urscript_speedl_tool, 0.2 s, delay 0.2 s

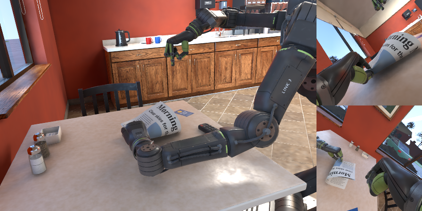R 51 145 923, -25 96 -14, -93 -27 -23, 0, tips 21 45 80, 17 48 125, 6 44 75, -10 40 66, -22 39 60. L -97 365 715, -25 64 73, 22 77 -60, 0, tips 16 -41 123, 16 -55 124, 7 -45 63, -10 -43 56, -22 -41 51. Camera 393, -2 33 94, 100 6 0

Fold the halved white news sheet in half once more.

speedl(in_tool([0.006, 0.058, 0.110, -0.22, 0.17, -0.64]), a=5) # right
rq_move(255) # right
set_thumb([0.000, 0.000, 0.000]) # right
set_index([0.000, 0.000, 0.000]) # right
set_middle([0.000, 0.000, 0.000]) # right
set_ring([0.000, 0.000, 0.000]) # right
set_little([0.000, 0.000, 0.000]) # right
speedl(in_tool([0.000, 0.000, 0.000, 0.00, 0.00, 0.00]), a=5) # left
rq_move(255) # left
set_thumb([0.000, 0.000, 0.000]) # left
set_index([0.000, 0.000, 0.000]) # left
set_middle([0.000, 0.000, 0.000]) # left
set_ring([0.000, 0.000, 0.000]) # left
set_little([0.000, 0.000, 0.000]) # left
